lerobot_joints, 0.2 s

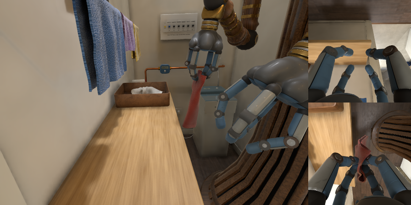R joints -50 -12 5 127 -5 -110 -92, 366 -5 1058, 14 -1 -99, -70 71 -11, 10, tips 0 -16 175, 15 3 176, 4 13 176, -14 -2 174. L joints -56 -59 24 132 -3 -52 4, 358 330 1003, 53 0 -85, -60 70 -37, 55, tips 0 38 179, 38 0 179, 0 -38 179, -38 0 179. Torso joints 667. Base. Camera 534 632 1202, 3 -93 -36, -100 -2 -3
{"right_j1.pos": -50.2, "right_j2.pos": -11.8, "right_j3.pos": 5.3, "right_j4.pos": 127.2, "right_j5.pos": -5.4, "right_j6.pos": -109.8, "right_j7.pos": -92.1, "right_grip.pos": 5, "right_thumb_x.pos": 0.0, "right_thumb_y.pos": -15.8, "right_thumb_z.pos": 174.9, "right_index_x.pos": 15.0, "right_index_y.pos": 2.7, "right_index_z.pos": 175.9, "right_middle_x.pos": 3.9, "right_middle_y.pos": 13.3, "right_middle_z.pos": 175.8, "right_ring_x.pos": -13.6, "right_ring_y.pos": -2.0, "right_ring_z.pos": 173.6, "left_j1.pos": -55.7, "left_j2.pos": -59.3, "left_j3.pos": 24.1, "left_j4.pos": 131.6, "left_j5.pos": -3.0, "left_j6.pos": -51.8, "left_j7.pos": 3.6, "left_grip.pos": 28, "left_thumb_x.pos": 0.0, "left_thumb_y.pos": 37.5, "left_thumb_z.pos": 178.9, "left_index_x.pos": 37.7, "left_index_y.pos": 0.1, "left_index_z.pos": 179.0, "left_middle_x.pos": 0.0, "left_middle_y.pos": -37.5, "left_middle_z.pos": 179.0, "left_ring_x.pos": -37.9, "left_ring_y.pos": 0.1, "left_ring_z.pos": 178.8, "t1.pos": 666.6, "forward.pos": 0.0, "left.pos": 0.0, "turn_left.pos": 0.0}

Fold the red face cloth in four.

{"right_j1.pos": -50.2, "right_j2.pos": -11.7, "right_j3.pos": 5.3, "right_j4.pos": 127.2, "right_j5.pos": -5.3, "right_j6.pos": -109.9, "right_j7.pos": -92.2, "right_grip.pos": 0, "right_thumb_x.pos": 0.0, "right_thumb_y.pos": -11.9, "right_thumb_z.pos": 172.7, "right_index_x.pos": 3.7, "right_index_y.pos": 0.4, "right_index_z.pos": 169.4, "right_middle_x.pos": 0.3, "right_middle_y.pos": 2.2, "right_middle_z.pos": 168.7, "right_ring_x.pos": -6.2, "right_ring_y.pos": -0.2, "right_ring_z.pos": 169.7, "left_j1.pos": -55.7, "left_j2.pos": -59.3, "left_j3.pos": 24.1, "left_j4.pos": 131.6, "left_j5.pos": -3.0, "left_j6.pos": -51.8, "left_j7.pos": 3.6, "left_grip.pos": 28, "left_thumb_x.pos": 0.0, "left_thumb_y.pos": 36.7, "left_thumb_z.pos": 178.9, "left_index_x.pos": 37.8, "left_index_y.pos": 0.1, "left_index_z.pos": 178.9, "left_middle_x.pos": 0.0, "left_middle_y.pos": -37.6, "left_middle_z.pos": 179.0, "left_ring_x.pos": -38.0, "left_ring_y.pos": 0.1, "left_ring_z.pos": 178.7, "t1.pos": 666.6, "forward.pos": -0.1, "left.pos": 0.0, "turn_left.pos": 0.0}
